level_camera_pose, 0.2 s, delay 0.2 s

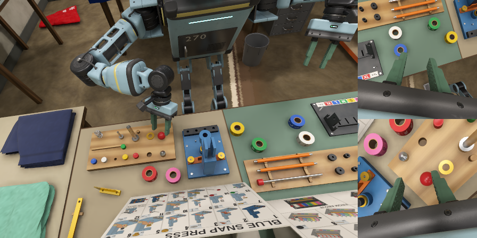R -129 632 355, -15 90 -41, -87 8 48, 48. L 394 460 476, -20 85 -49, -93 -1 37, 36. Base. Camera 734, -8 84 53, 100 9 0
R468658339485590459413508548048 L599615369480585451407499537036 B500500500

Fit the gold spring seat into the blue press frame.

R454664342463589472440500580048
